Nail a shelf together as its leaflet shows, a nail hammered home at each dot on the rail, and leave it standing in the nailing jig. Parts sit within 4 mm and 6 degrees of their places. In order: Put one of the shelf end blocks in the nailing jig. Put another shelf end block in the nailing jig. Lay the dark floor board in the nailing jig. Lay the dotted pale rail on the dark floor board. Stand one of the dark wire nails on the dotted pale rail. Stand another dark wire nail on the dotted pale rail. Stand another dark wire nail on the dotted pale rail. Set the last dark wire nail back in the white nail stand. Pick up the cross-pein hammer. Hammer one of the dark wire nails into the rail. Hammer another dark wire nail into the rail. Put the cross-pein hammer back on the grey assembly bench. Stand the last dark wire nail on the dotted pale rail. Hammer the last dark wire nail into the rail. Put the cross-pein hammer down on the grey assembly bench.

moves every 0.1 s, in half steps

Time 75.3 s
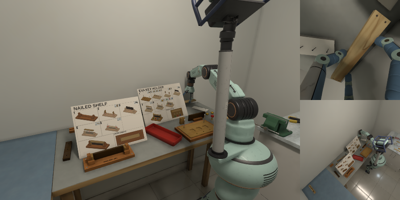C521 R596639621499600503453497588081t500483649i559528647m443528648e607554536

hold
R500498500
hold
R500500500
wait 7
R500466500
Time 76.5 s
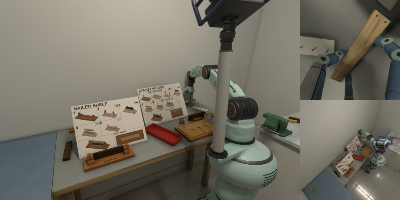C521 R596639621499600503453497588081t500483649i559528647m443528648e607554536

R500428500
R500396500
R501384498
R498376490
R493378480
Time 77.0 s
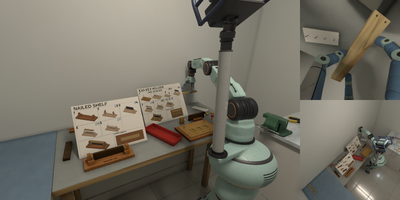C521 R596612620499600503453497588081t500483649i559528647m443528648e608545532

R487384464
R482388449498500499500
R480392439
R478396434
R476398429497500501500
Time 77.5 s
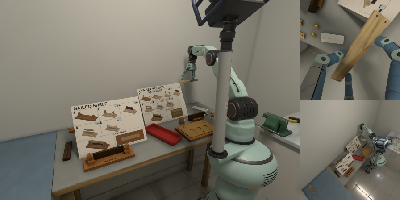C521 R591581607499600503453497588081t500483649i559528647m443528648e607526519

R474404428
R469406424
R466414421
R460422414
R452430408496500500500
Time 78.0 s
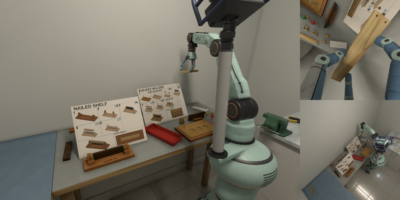C521 R582557585499600502453497588081t500483649i559528647m443528648e605510501

R447440404
R444450405
R440456401
R440464401497502501500
R438470400496502500500
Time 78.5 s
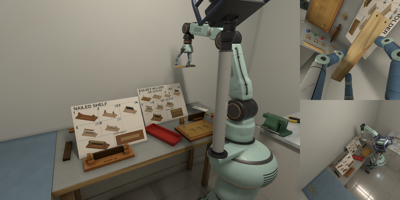C521 R566544558498600501454498589081t500483649i559528647m443528648e605500482

R435476397
R430484397
R430490397497500501500
R429498401
R427504400497500503500
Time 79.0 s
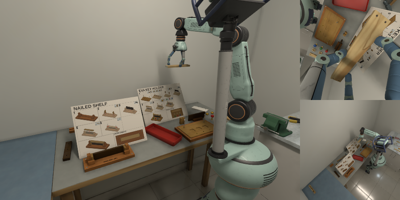C521 R548540530499600500454500589081t500483649i559528647m443528648e607496468

R426512402
R424518401496502500500
R424526403
R423532405
R424538407497500503500
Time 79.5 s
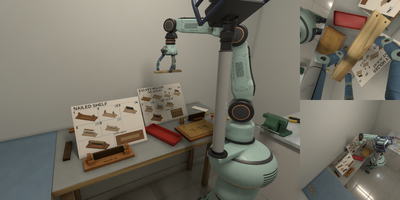C521 R528545503499600498455501589081t500483649i559528647m443528648e604495464

R424544407
R424550412
R423558414496500500500
R426562419
R427568422
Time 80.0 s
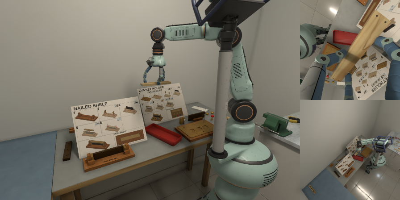C521 R510557482499600497455502589081t500483649i559528647m443528648e593498462

R429574427
R429580431497502501500
R433588437
R435596442
R440600451498500504500
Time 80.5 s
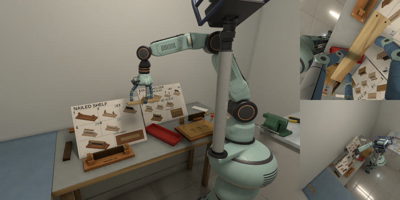C521 R490581461499600496456503590081t500483649i559528647m443528648e576505459

R443604459
R446610464
R445612466
R445612466497500501500
R449608468
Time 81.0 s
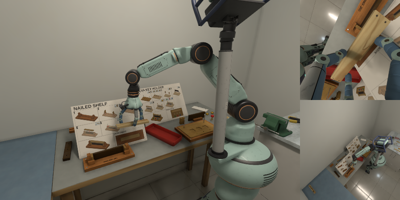C521 R475610451498600495456504590081t500483649i559528647m443528648e558517455

R459590474
R469568481
R483538489
R494514498
hold
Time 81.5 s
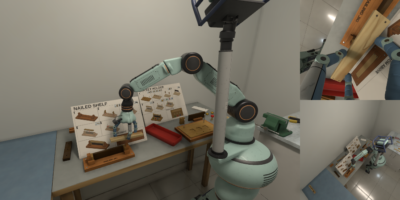C521 R468625446498600494456504590081t500483649i559528647m443528648e549527453

hold
B500501500
B500504500
B500511500
B501519500
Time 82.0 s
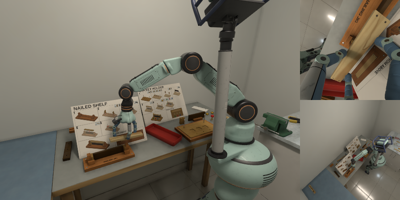C521 R467624445497600494456504590081t500483649i559528647m443528648e547527452

B502525500
B502529500
B501531500
B501532500
B502530500
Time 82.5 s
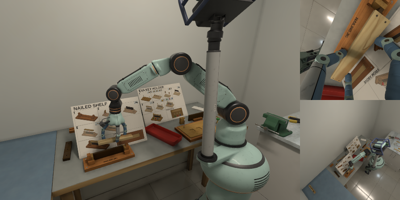C521 R454625440497600494456504590081t500483649i559528647m443528648e533527446

R500500500 B502527500
B501521500
B500514500
hold
hold
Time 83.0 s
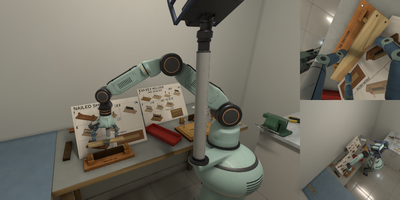C521 R442625435498600494456504590081t500483649i559528647m443528648e523527442

hold
hold
hold
hold
hold
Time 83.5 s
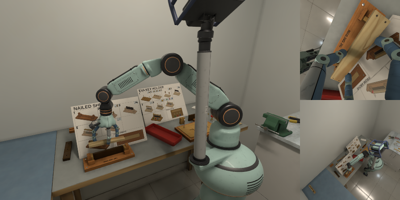C521 R443625435497600494456504590081t500483649i559528647m443528648e524527442

R498520499
R496538498
R496530498
hold
hold
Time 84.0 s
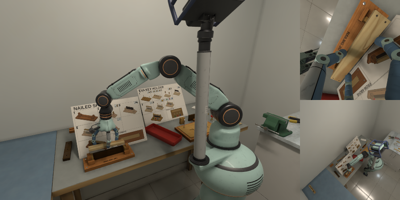C521 R442630435498600494456504590081t500483649i559528647m443528648e522529442

hold
R501514503499502502500
R503528503
R503528503
R502520501
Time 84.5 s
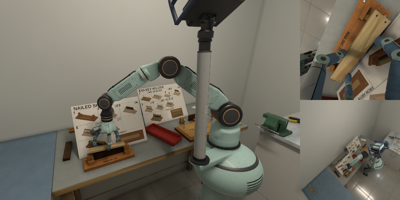C521 R443635436497600494457504590081t500483649i559528647m443528648e521530443

R502510501
R504504502
R506500502
R507500503
R504504502501500498500
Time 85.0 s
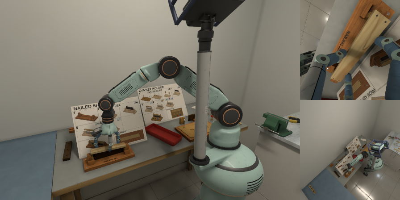C521 R444636436496600494457504590081t500483649i559528647m443527648e521530443

R502508501502500494500
R500510500502500494500
R498508499502500494500
R496506498502500494500
R496506498503500497500
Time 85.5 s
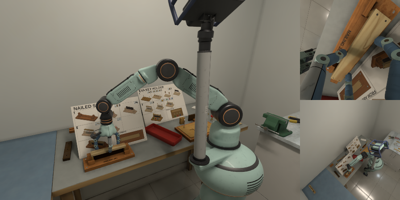C521 R444638436502600496457504590080t500483650i559528647m444527648e519533442

hold
hold
hold
Rt500495499i502510499m495512498
Ri503511499m494512498
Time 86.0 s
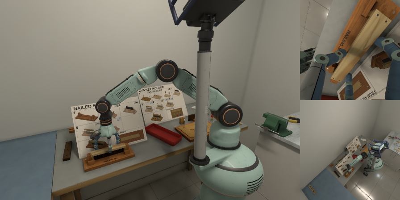C521 R443638436502600497457503590086t500482649i559533647m442533648e518534442

Rt500495499i504511499m494512498
Rt500495499i501502500m498502499
Rt500495498i499497500m501497500
Rt500495498m501495500
Rt500493499i499497500m501497500
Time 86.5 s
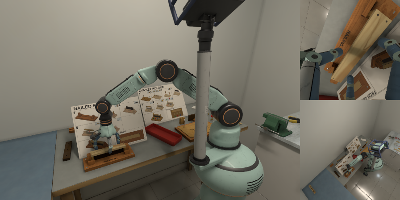C521 R443639436502600497457504590095t500473646i560536646m440536646e518534442

Rt500492500
hold
hold
hold
hold
R501476498
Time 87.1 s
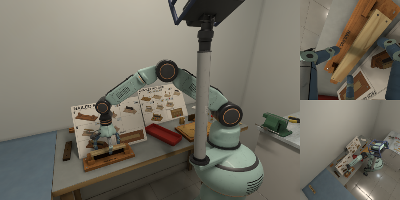C521 R444638436502600497457504590099t500467647i560535646m440535646e518534442

R502450496
R503426493
R505418489
R504444491
R502480496
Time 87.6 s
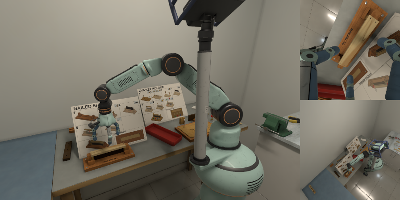C521 R444622434501600497457503590099t500466647i560535646m440535646e524527441

R500500500499500497500
hold
hold
Rt500499500
Rt500493503i501501501m498501501
Rt500477504i505503501m495503501
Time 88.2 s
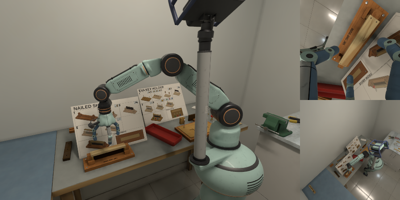C521 R444622434503600497457504590100t500466647i560535646m440535646e523527441

Rt500463502i507504501m493504501
Rt500463498i507504500m493504500
Rt500476496i506503500m494503500
Rt500488497
hold
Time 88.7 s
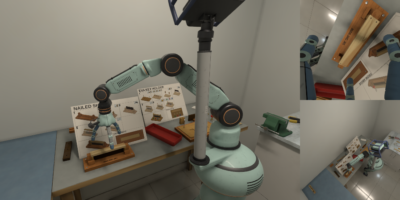C521 R444622434503600497457504590142t500421648i571541647m429541647e523527441

hold
R528490516500508500500t500505500i494497500m506497500
R561478534500518500500t500512500i489494500m511494500
R588466550502528501500m509495499
R600464557502532501500t500509499i492495499m508495499
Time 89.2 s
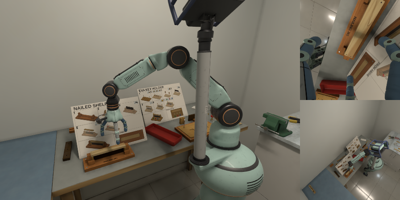C521 R456618441501600497469503595126t500428647i562536647m439536647e533517445

R604466561500532500500t500506499i491495499m509495499
R606466564501534498500t500505500i491495500m510494500
R605468566501536498500t500506500i490494500m510494500
R604470567501534498500t500507500i490494500m510494500
R602470571501534498500t500508500i490494500m510494500
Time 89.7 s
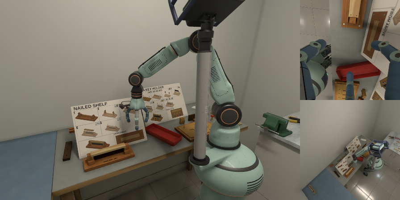C521 R484609458499600497500503600098t500439647i548527647m453527647e559501451

R601472575501536498500t500508500i490494499m510494499
R600476577502536496500t500508500i490494495m510494495
R599480579502534496500t500508500i490494491m510494491
R597482580501534498500t500509500i488493488m511493488
R593484582501536498500t500511495i490494491m510494491
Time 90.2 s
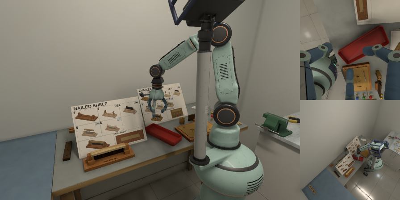C521 R512603478498600497532503595063t500452647i531518638m470517638e581495452

R592486586502536496500t500512491i491495495m509495495
R593488589502534496500t500512488i492495498m508495498
R591490592501536498500t500512490i489494499m511494499
R588492591503536499500t500509495i491495500m507496500
R586494595503534497500t500507498i495498500m505498500
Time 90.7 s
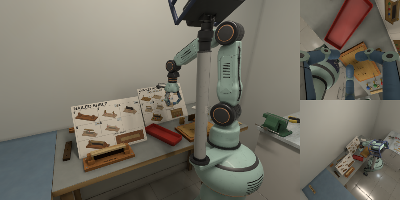C521 R537600502498600497562504578028t500471633i516509633m483509633e590493449

R585496598502534496500t500505500i497498500m503498500
R584500600502534496500t500505500
R582502604503536497500t500506500
R579506602503534497500t500507500
R578508604501534498500t500506500
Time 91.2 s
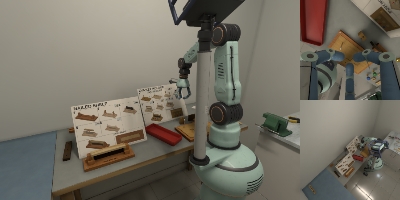C521 R560600528498600498584502554018t500480633i514508633m486508633e588495458

R575510605501534498500t500500499i499500499m501500499
R574512607502534496500t500501498i496498497m504498497
R572514608503534497500t500502500i500501500m501500500
R571516610503534499500i501501501m499501501
R567518610501532498500
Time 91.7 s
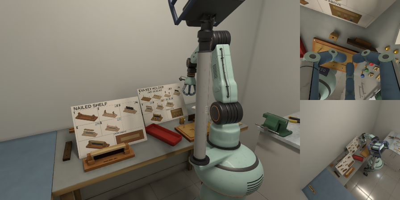C521 R580603557498600499597502524014t500484632i512508632m488507632e588502480

R564520611501532498500
R563524613503532499500
R561526612503532499500
R561528614501532498500
R560530616501532498500
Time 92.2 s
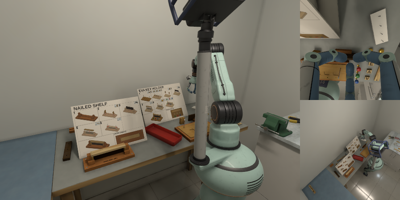C521 R597609586499600499600501494015t500484632i513508633m487508632e594520504

R556532615503532499500
R552538609503530499500
R545556595501524498500
R534578575501520498500
R519594543503512499500
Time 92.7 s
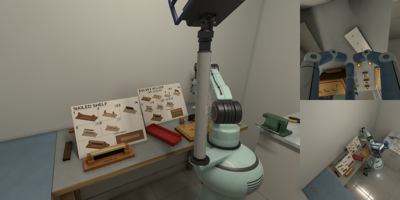C521 R610622612500600499595500469015t500484632i513508633m487508632e602555527

R506598516
R499580502
R498554499
R500528500
hold
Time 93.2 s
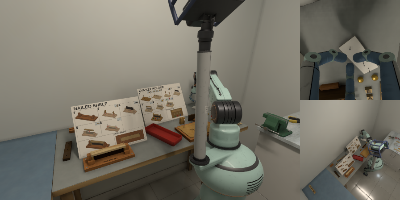C521 R611640614500600500595500468015t500484632i513508633m487508632e602562529

hold
hold
R498520499
R498540499
R498544499
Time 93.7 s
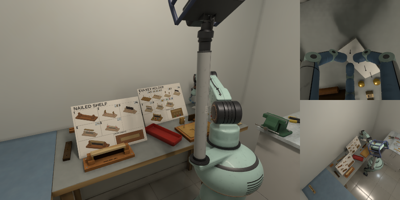C521 R611646614500600500595500468015t500484632i513508633m487508632e602564529

R500536500
R500532500
R500526500
R500518500
R500516500
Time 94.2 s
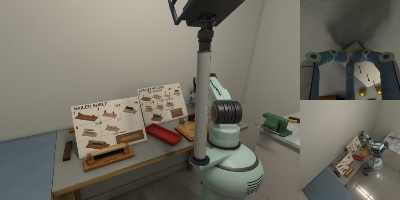C521 R610653614500600500595500468015t500484632i513508633m487508632e602568530

R500514500
R500512500
hold
hold
hold
R500496500
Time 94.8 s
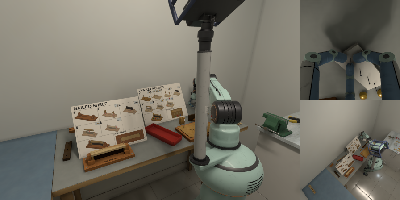C521 R610654614500600500595500468015t500485632i513508632m487508632e602569531

R500488500
R500482500
R500484500
R500490500
hold
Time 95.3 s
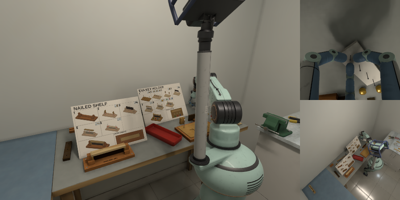C521 R610651614500600500595500468015t500485632i513508633m487508633e602567530

hold
hold
R500502500
hold
R500502500
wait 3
Rt500505500i496497500m504497500
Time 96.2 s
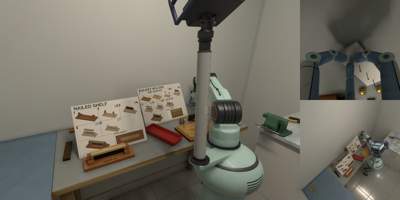C521 R610651614500600500595500468015t500485632i513508633m487508633e602567530

hold
Rt500505500i496497500m504497500
Rt500504500i495497500m505498500
Rt500504500i495497500m505498500
Rt500505500i495497500m505498500
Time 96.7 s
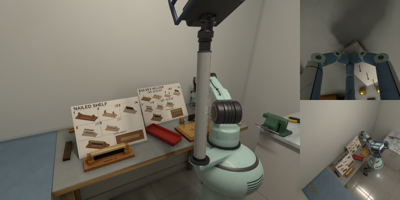C521 R610651614500600500595500468000t500492633i507504634m493505633e602567530

Rt500502498i496498497m503498497
Rt500506494i490494490m510494490
Rt500511491i484491484m516490484
Rt500511491i483492484m517490484
Rt500509493i486494488m514493488
